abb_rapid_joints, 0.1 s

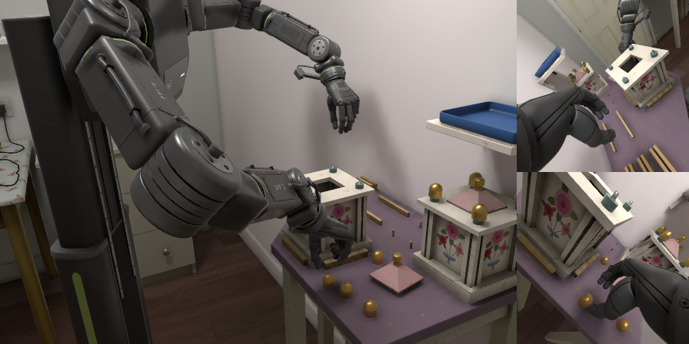R joints 49 51 -96 113 16 -41 57, 411 -124 60, 0 0 -100, 83 56 0, 35, tips 13 16 105, 20 63 105, 5 63 105, -8 34 55, -18 33 50. L joints 95 67 -116 108 108 -36 -38, 468 230 221, 0 0 -100, -42 91 0, 25, tips 12 -20 104, 20 -58 105, 5 -58 105, -8 -33 55, -18 -33 50. Torso joints 848. Base. Camera 352 -877 555, -8 92 -37, 100 6 -6
T_ROB_R: MoveAbsJ [49.2,51.2,-95.8,112.8,16.0,-41.5,57.1], vmax, fine, tool0;
T_ROB_R: g_MoveTo 34.5;
T_ROB_R: Set_thumb [12.7,16.0,104.8];
T_ROB_R: Set_index [19.7,63.2,105.5];
T_ROB_R: Set_middle [5.5,63.1,105.2];
T_ROB_R: Set_ring [-8.2,33.9,55.3];
T_ROB_R: Set_little [-18.0,32.8,49.7];
T_ROB_L: MoveAbsJ [94.9,66.8,-116.5,108.3,108.1,-35.9,-38.1], vmax, fine, tool0;
T_ROB_L: g_MoveTo 24.9;
T_ROB_L: Set_thumb [12.3,-20.3,104.2];
T_ROB_L: Set_index [19.8,-57.9,105.1];
T_ROB_L: Set_middle [4.9,-57.8,105.0];
T_ROB_L: Set_ring [-8.0,-33.4,55.0];
T_ROB_L: Set_little [-18.0,-32.9,49.9];
Set_torso [848.2];
Set_base [0.0,0.0,0.0];

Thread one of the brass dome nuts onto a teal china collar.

T_ROB_R: MoveAbsJ [48.0,50.5,-95.6,111.2,14.8,-40.9,57.6], vmax, fine, tool0;
T_ROB_R: g_MoveTo 34.4;
T_ROB_R: Set_thumb [12.8,15.8,104.8];
T_ROB_R: Set_index [19.7,62.7,105.4];
T_ROB_R: Set_middle [5.5,62.6,105.2];
T_ROB_R: Set_little [-17.7,32.9,49.6];
T_ROB_L: g_MoveTo 25.3;
T_ROB_L: Set_thumb [13.0,-19.6,104.2];
T_ROB_L: Set_index [19.8,-57.8,105.1];
T_ROB_L: Set_little [-17.8,-33.0,49.9];
Set_base [0.0,0.1,0.0];
